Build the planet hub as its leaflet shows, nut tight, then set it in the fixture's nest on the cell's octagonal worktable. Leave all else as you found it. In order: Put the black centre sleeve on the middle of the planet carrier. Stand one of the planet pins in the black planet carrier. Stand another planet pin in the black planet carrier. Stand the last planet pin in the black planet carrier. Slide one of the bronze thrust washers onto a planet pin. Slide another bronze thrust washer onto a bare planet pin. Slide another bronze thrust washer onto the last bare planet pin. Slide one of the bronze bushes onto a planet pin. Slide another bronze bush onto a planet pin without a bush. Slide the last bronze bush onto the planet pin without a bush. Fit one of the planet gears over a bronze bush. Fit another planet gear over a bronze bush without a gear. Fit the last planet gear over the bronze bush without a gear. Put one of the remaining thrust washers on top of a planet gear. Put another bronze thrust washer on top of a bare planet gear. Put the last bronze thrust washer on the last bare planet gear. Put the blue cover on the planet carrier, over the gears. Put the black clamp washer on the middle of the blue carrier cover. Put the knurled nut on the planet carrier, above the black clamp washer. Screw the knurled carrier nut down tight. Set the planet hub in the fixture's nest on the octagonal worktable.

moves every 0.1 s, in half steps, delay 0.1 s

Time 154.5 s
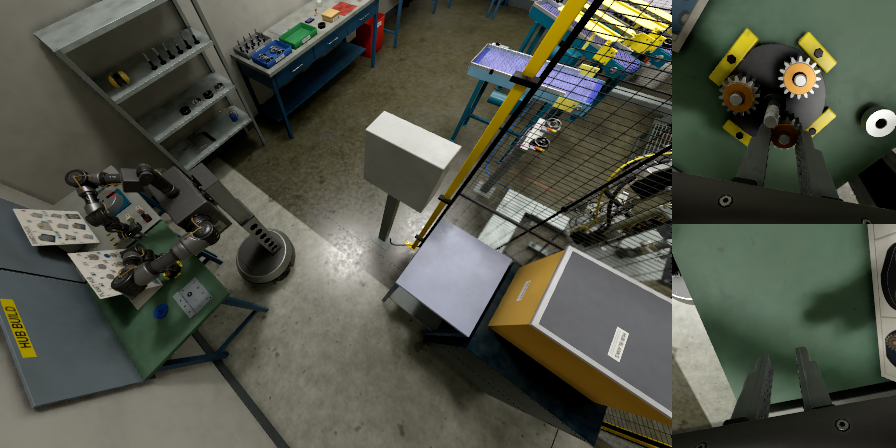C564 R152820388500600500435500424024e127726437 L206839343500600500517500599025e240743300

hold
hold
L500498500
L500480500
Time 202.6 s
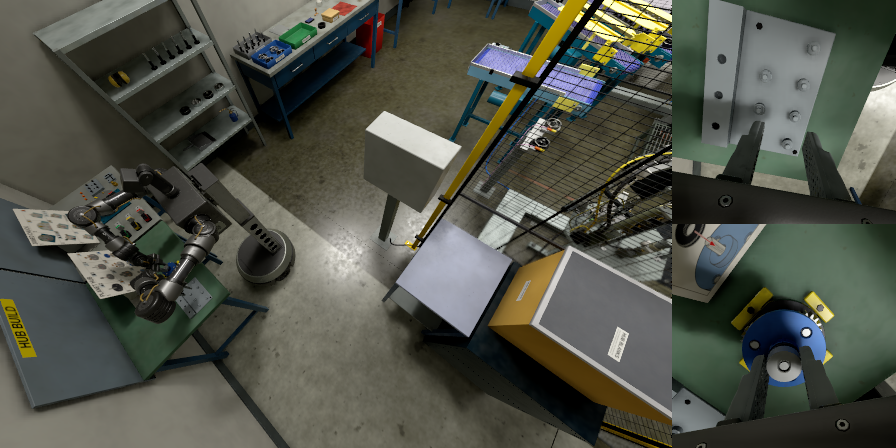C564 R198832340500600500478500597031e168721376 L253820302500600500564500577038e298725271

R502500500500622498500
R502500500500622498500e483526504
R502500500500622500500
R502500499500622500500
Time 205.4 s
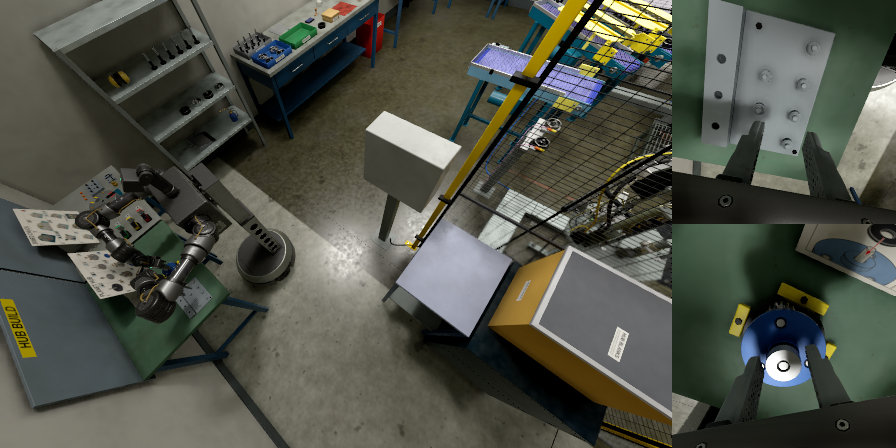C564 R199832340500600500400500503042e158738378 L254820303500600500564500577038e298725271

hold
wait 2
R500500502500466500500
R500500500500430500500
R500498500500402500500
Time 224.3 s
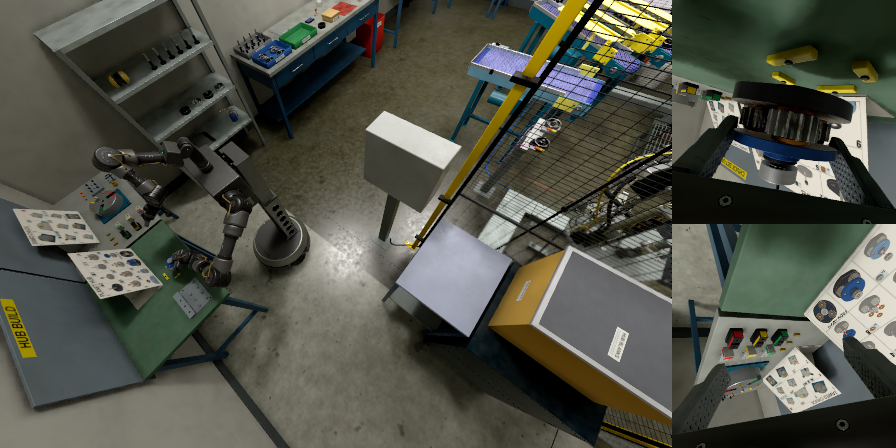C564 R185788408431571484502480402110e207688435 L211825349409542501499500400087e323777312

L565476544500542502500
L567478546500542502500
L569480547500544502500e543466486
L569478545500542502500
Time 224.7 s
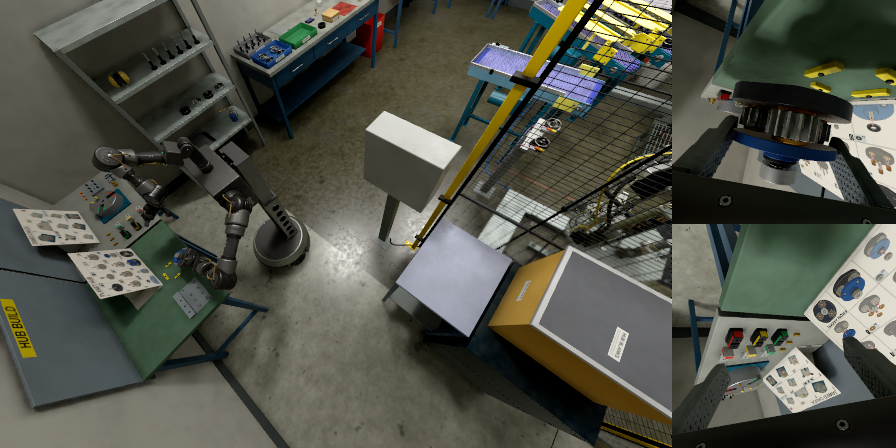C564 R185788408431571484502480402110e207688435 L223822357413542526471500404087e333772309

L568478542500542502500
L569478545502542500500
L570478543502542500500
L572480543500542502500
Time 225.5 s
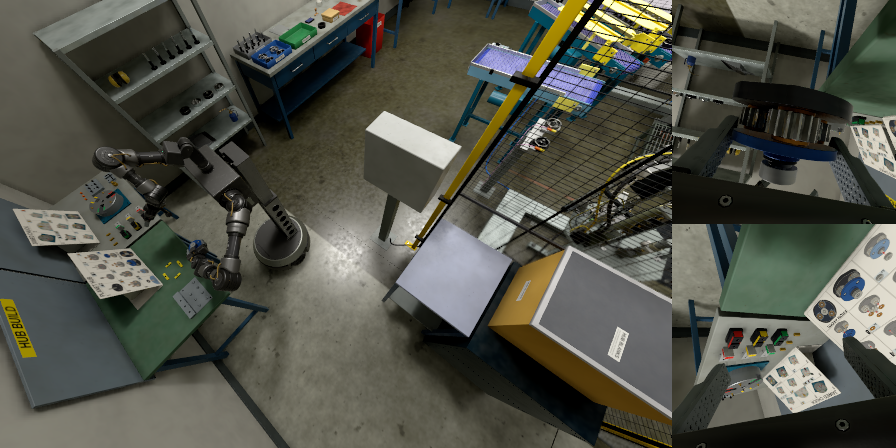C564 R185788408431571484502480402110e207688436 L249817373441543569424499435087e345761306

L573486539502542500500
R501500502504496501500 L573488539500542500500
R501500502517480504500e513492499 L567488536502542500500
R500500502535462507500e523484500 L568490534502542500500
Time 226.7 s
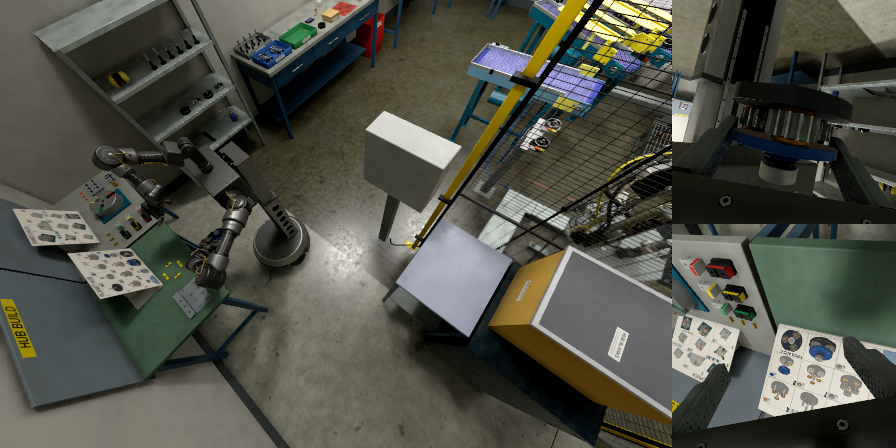C564 R185788408432571484569556454110e208687436 L287814392512543590401499513087e333748306

R500500502568430515500 L568496526500544498500
R500500502568428515500 L566496525502544499500
R501500502568428515500 L566496523502542499500
R501500502566430515500e498500501 L564494523500542498500
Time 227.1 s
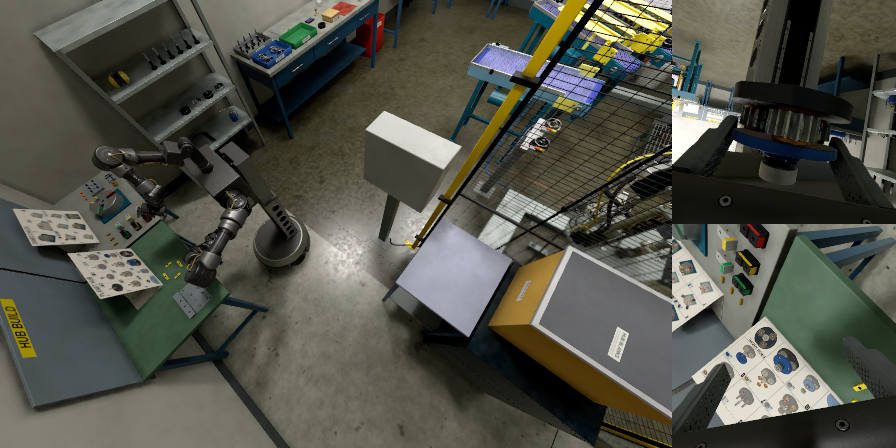C564 R185788408432571484569570518110e207687436 L300814396537543582409499541087e322744308

R501500502568430515500 L566494523500542498500
R500498500568430515500 L565494521500542498500
R500500502568430515500 L563494520500542498500
R500500502566430515500 L561494520500542498500e426492539
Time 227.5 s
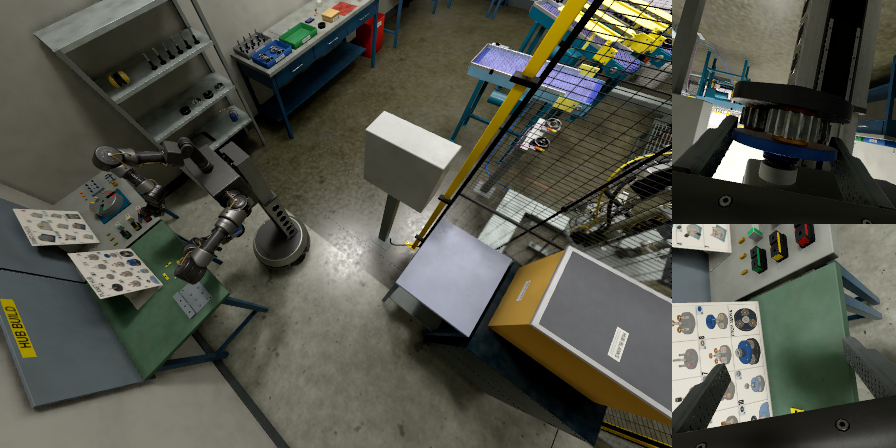C564 R185788408432571484539554574110e207687436 L312814401558543569424500565087e310742313

R500500502568428515500e508494500 L559494519500542498500e421500544
R500498502566432515500e525482498 L553494518500538498500e427506543
R500498500557442512500 L542494513502530499500e446502534
R502498500545454509500 L531494508502520500500
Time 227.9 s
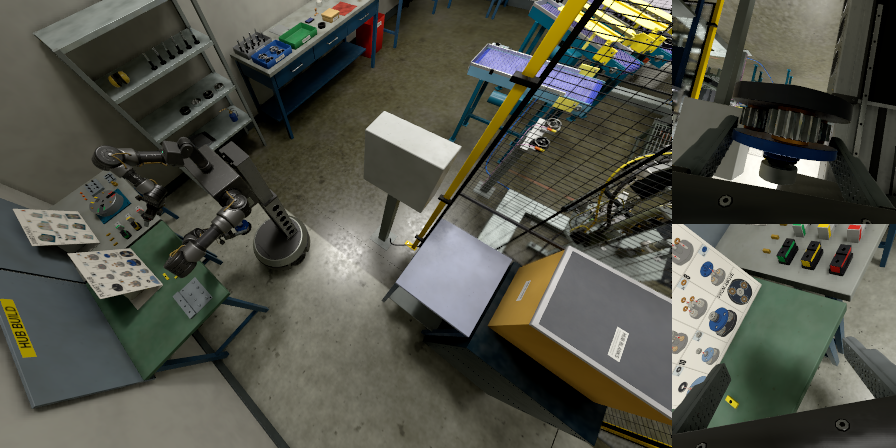C564 R185788408432571485494515599110e208686436 L323814404575543550444500583087e296742321

R500500500526472505500 L516494502500510500500
hold
R500500502502498500500
L498494501
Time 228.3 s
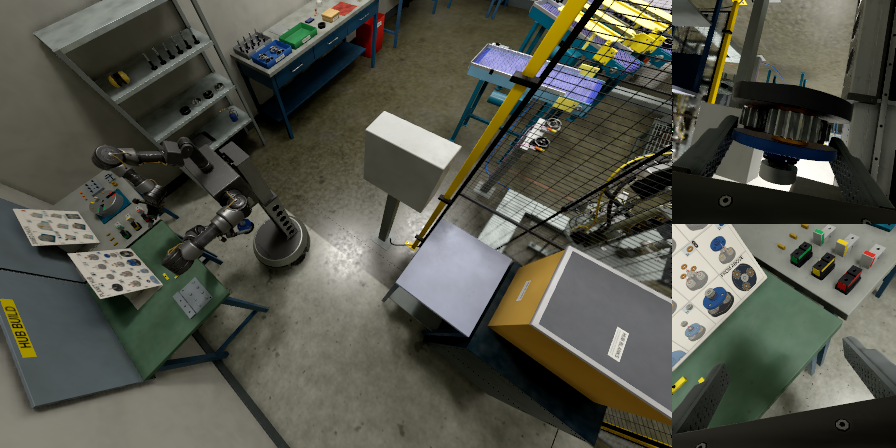C564 R185788408432572484477500597110e208686436 L326814405578543545450500586087e291742324

L500494502501500496500
hold
hold
hold
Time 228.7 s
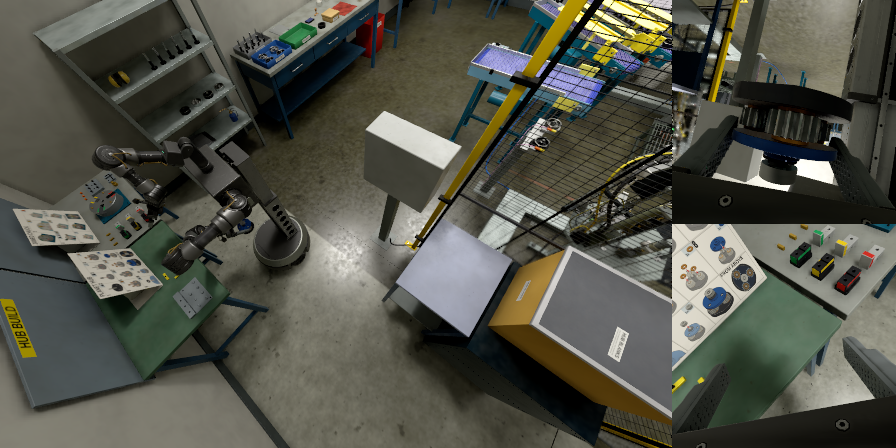C564 R185788408432571485477499597110e209686436 L326814405578543545450500586087e291743324

hold
L498496500
hold
L498498501
hold
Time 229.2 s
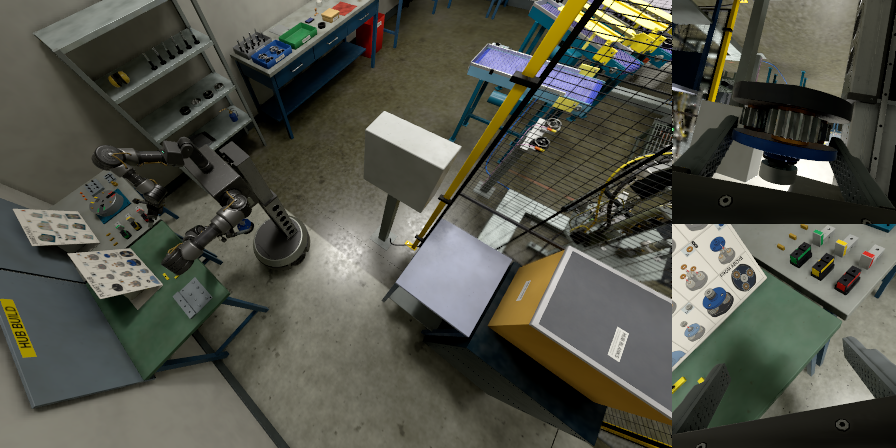C564 R185788408432571485477499597110e209686436 L326814405578543545450500586087e291743324

hold
hold
hold
B500500498
B501500495
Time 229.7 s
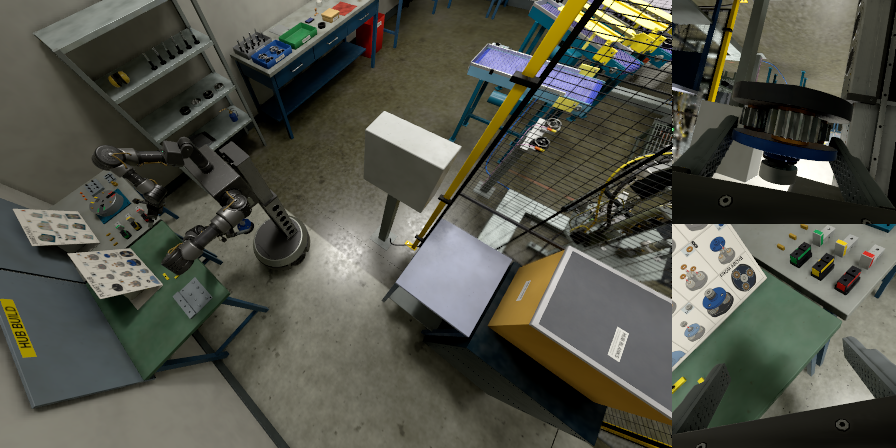C564 R185788408432571485477499597110e209686436 L326814405578542545450500586087e290743324

B502500490
B503500485
B504500480
B505500476
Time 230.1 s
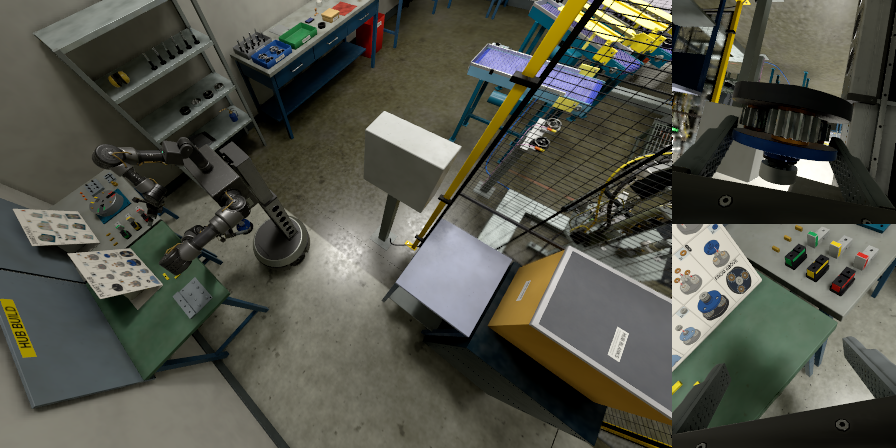C564 R183788411431571486480499598110e208686438 L324814404579543543452500588087e286743324

B506500472
R499500504 B507500468
B508500464
B509500460
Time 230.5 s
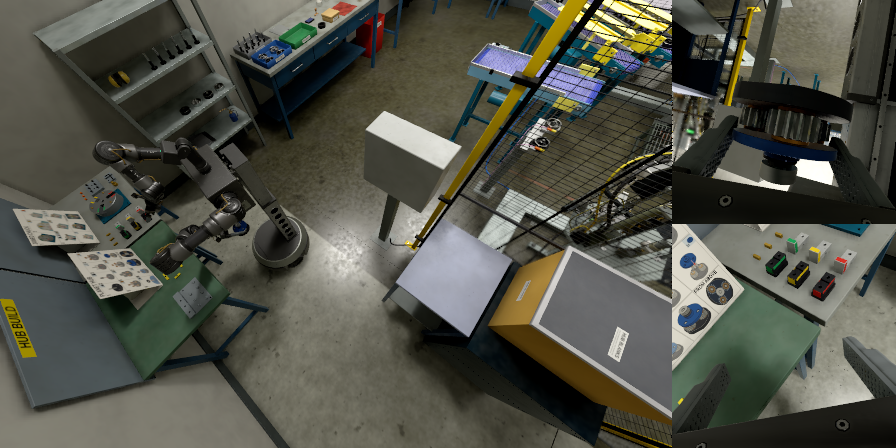C564 R178788419431571492488499599110e205686445 L318814402583543537459500591087e274743325

B510500457
B510500452
B511499448
B512499445
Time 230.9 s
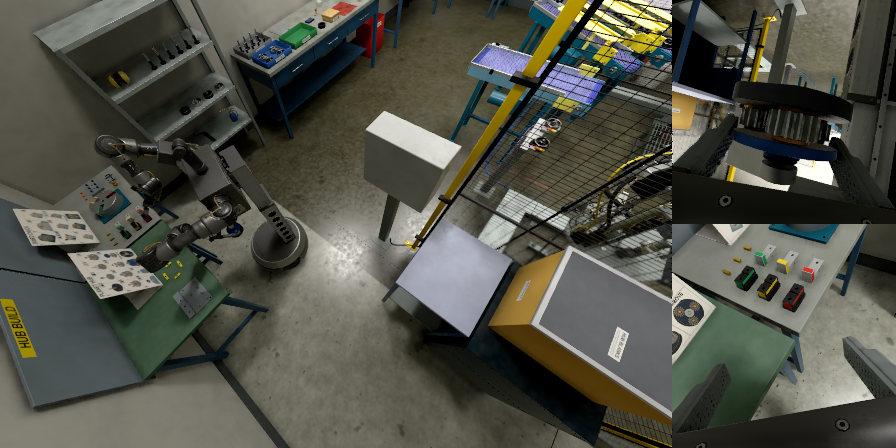C564 R171788434430571501500499600110e201686456 L308814399587542526471500596087e255743328

R499500504500502500500 B513499442
L498494501 B513499440
B514499436
L500494502500500498500 B514499433
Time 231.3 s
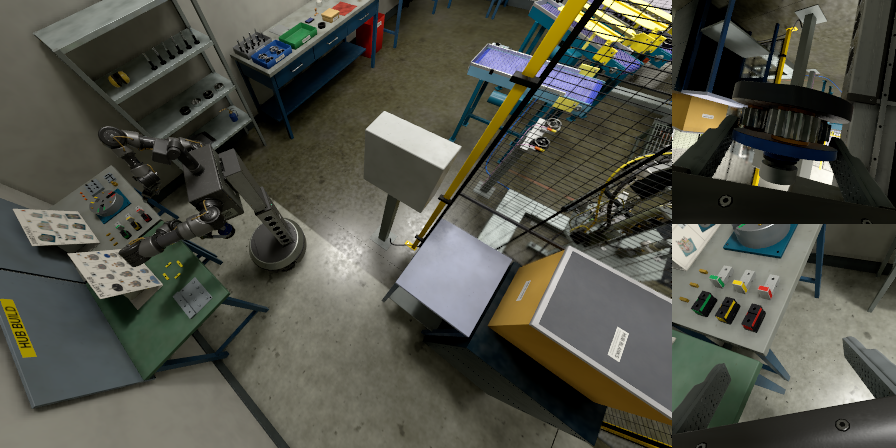C564 R165788455431571513518499598110e198686472 L294814397590542511488500599087e229743337

L500494502 B515499430
B516499427
B517499424
B517499423
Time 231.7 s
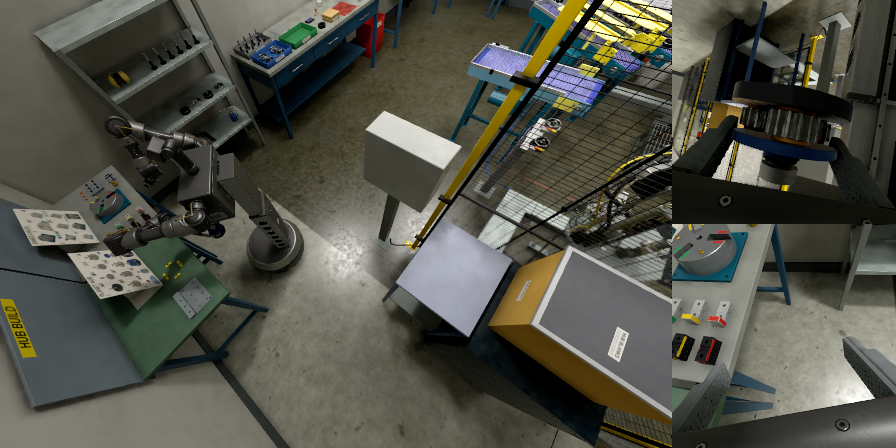C564 R163788482436571527538499592110e199686491 L277814398590542492508500600087e201743352

B517499420
L500494502 B517499419
B518498416
B519498415
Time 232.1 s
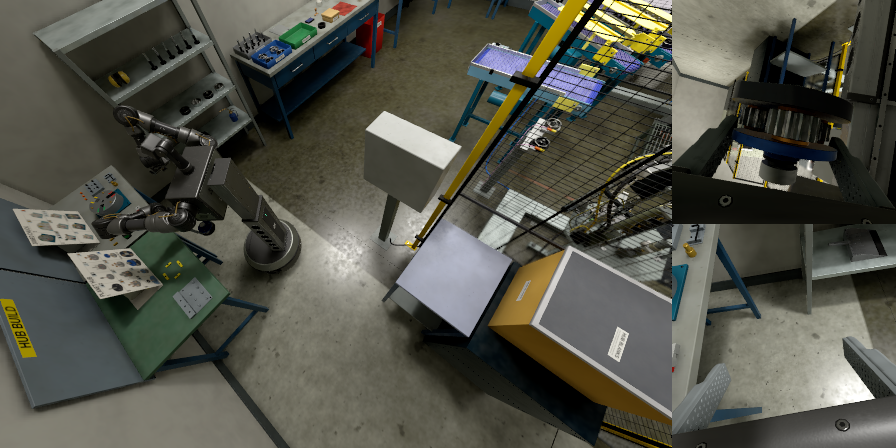C564 R167788511444571542559499581110e204686512 L258814403586542471531500595087e174743376

R501500502 B519498414
B519498414
B519498412
B519498412
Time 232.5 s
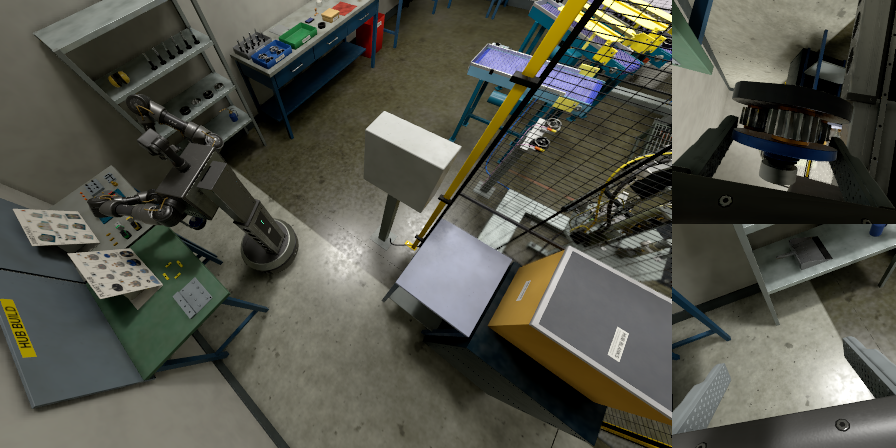C564 R179788541456572554577499563110e215686532 L240814413576542450555500584087e152743409

B519498412
B519498411
B519498411
B519498411
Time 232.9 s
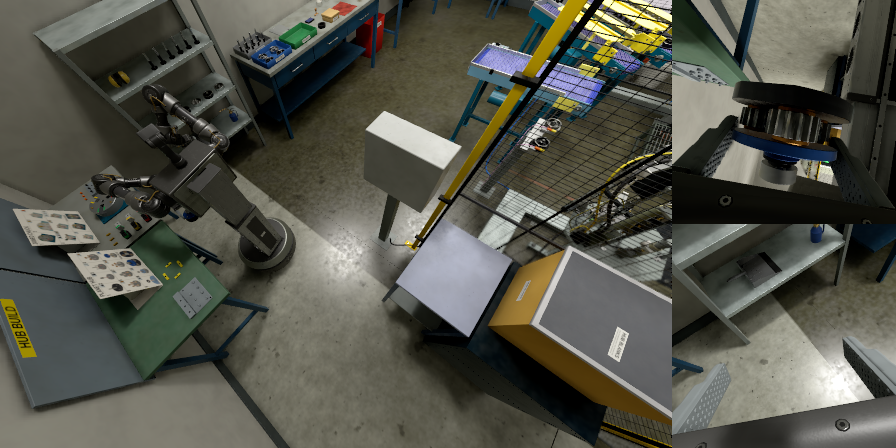C564 R200788568472572564591499541110e232686550 L225814429560542432575500567087e139743448

B519498412
B519498413
B519498414
B519498414
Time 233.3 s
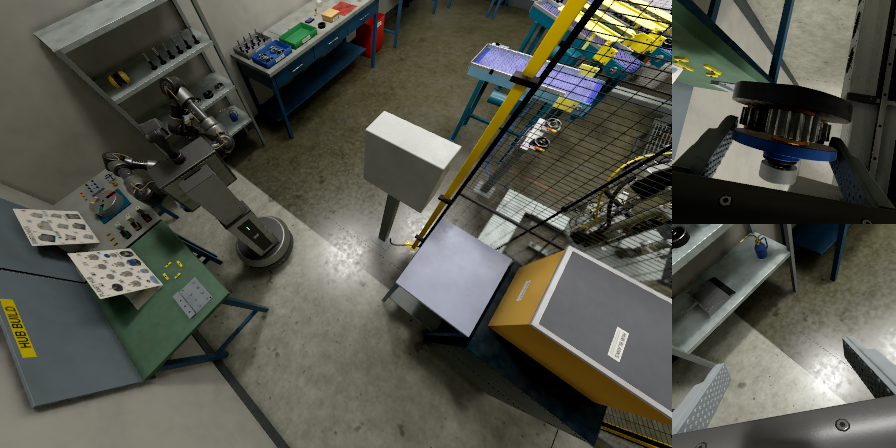C564 R226788589490572569599499516110e253686563 L214814448540542419590500545087e136743489

B518498415
B518498418
B518498418
B517498421
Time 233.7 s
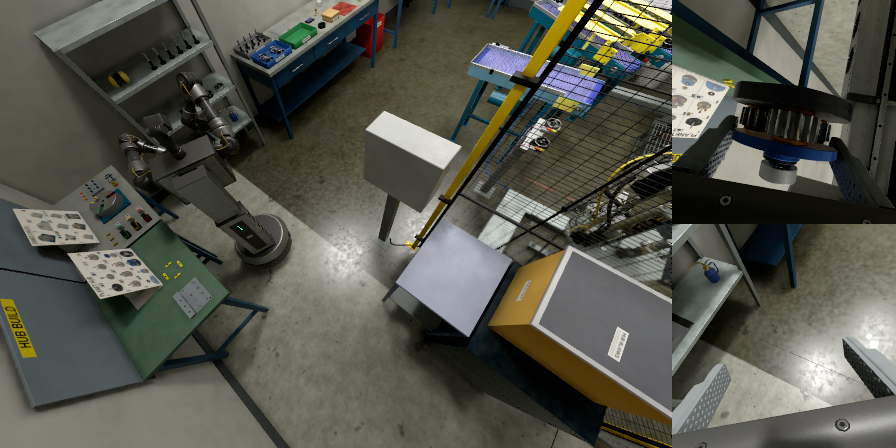C564 R256788601508572569599499490110e275686570 L208814468519542411598500521087e143743527

B516498423
B516498425
B515498428
B515498429
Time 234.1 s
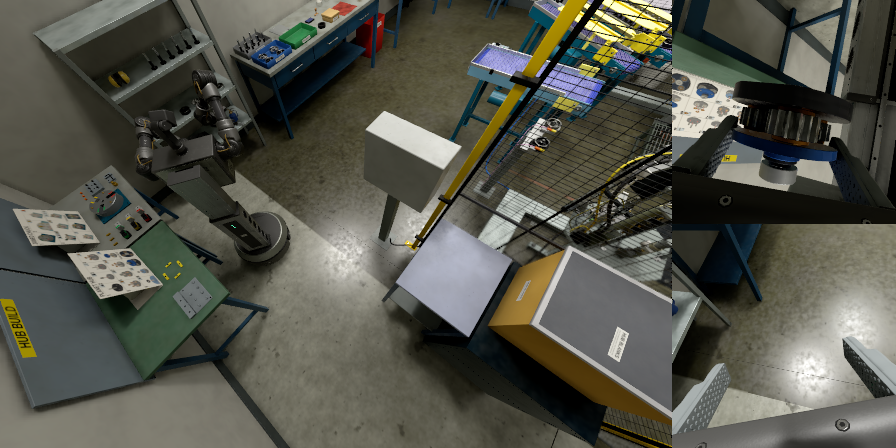C564 R285788606523572566595499467110e296686571 L208814488497542409600500497087e158743560

B515498432
B514498435
B513498438
B512498442
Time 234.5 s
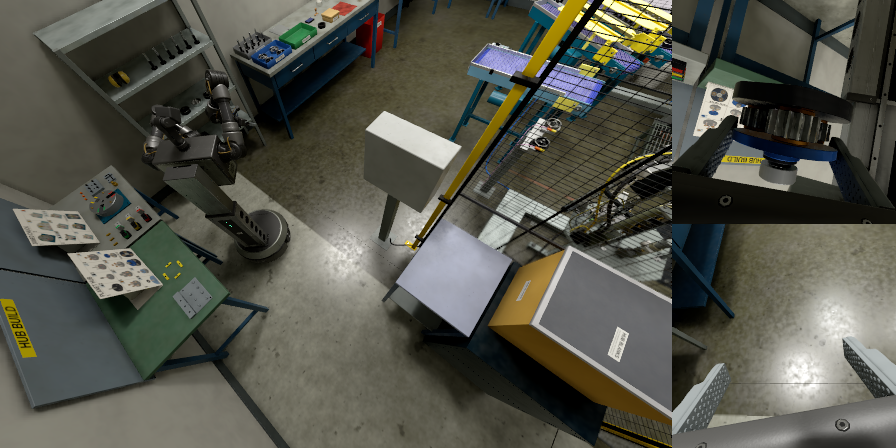C564 R311788604536572560586499449110e315686568 L211814504479542412597500477087e178743585

B511498446
B511498448
B510498451
R500500500 B509498456
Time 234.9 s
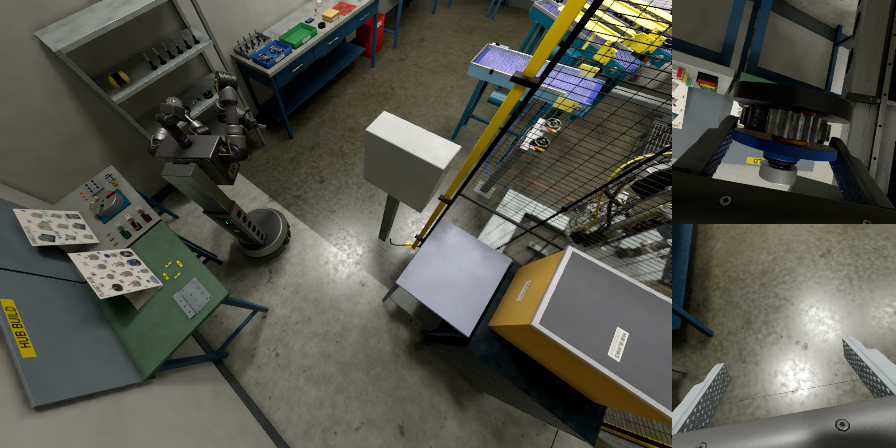C564 R332788599546571553576499435110e329686562 L217814517464542417592500461087e197743603

B509498459
B508498463
R500500500 B506498468
B505498471
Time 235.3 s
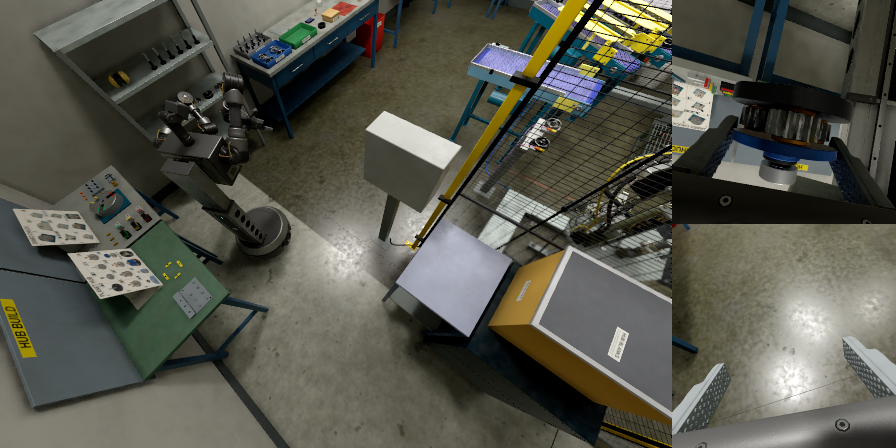C564 R346788593552572547567499426110e339686557 L222814526455542422587500450087e213743613

B505498473
L500494498 B504498478
B503498483
R498498500 B502498487
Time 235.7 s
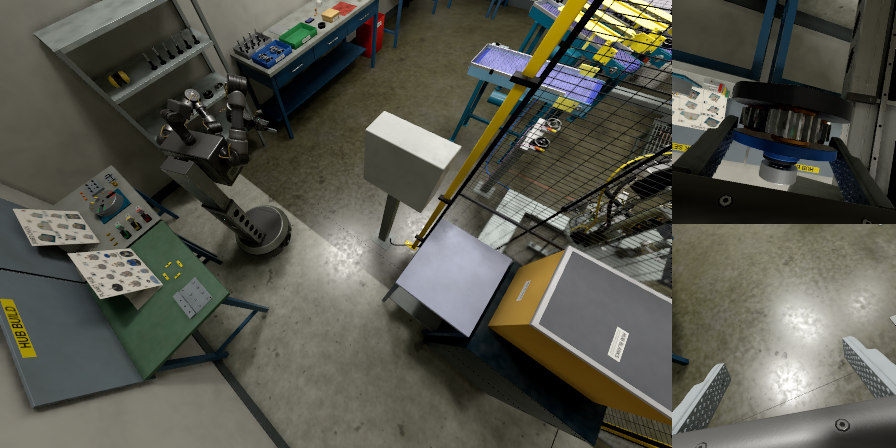C564 R355788588555571543562499421110e345686553 L226814531449542425582500443087e223743619

B501498491
R498498500
hold
hold
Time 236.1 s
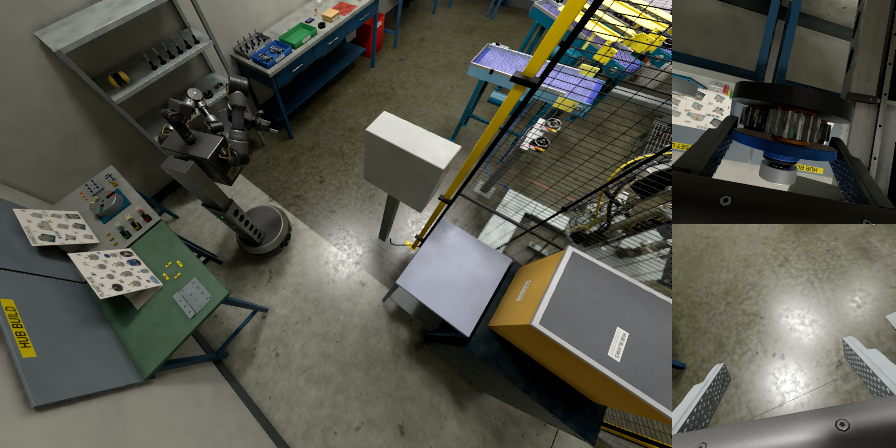C564 R357788587556571541560499420110e347686552 L227814532447542426581500442087e227743620

hold
B501500500
B503500499
B506500498
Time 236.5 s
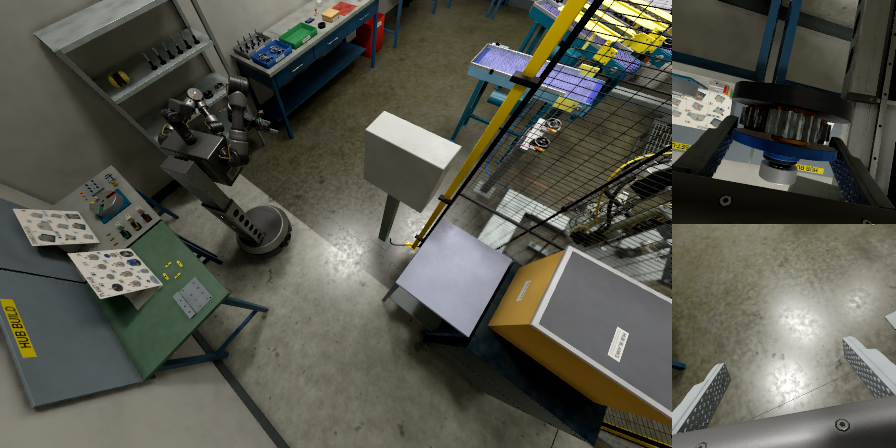C564 R357788587557571541560499420110e347686552 L227814532447542427581500441087e227743621

B509500497
B512500497
B516500496
B520500493
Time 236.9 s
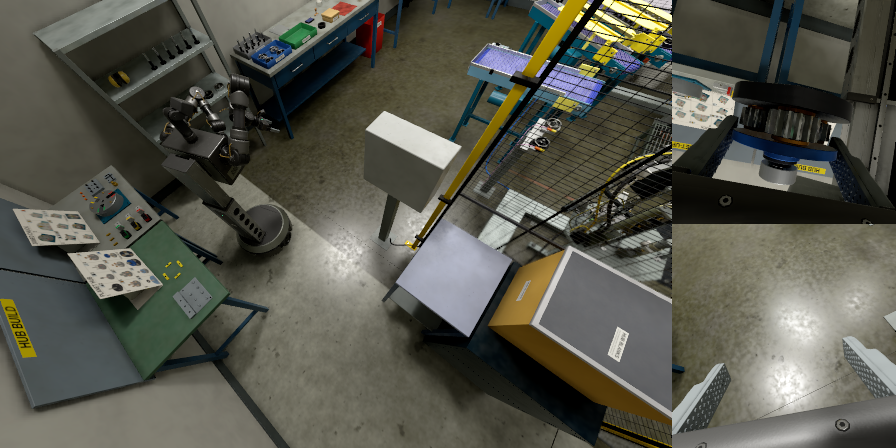C564 R360788589557571540558499419110e349686554 L229814536446542428580500440087e231743625

B524500493
B527500492
B530500492
B533500491
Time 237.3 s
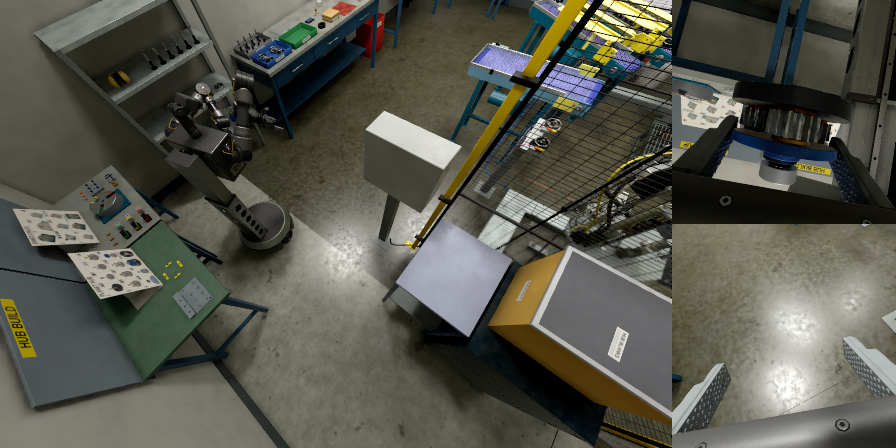C564 R368788594559571538555499416110e355686559 L235814547443542430577500437087e240743635

B536501489
B539501487
B542500483
B545500479
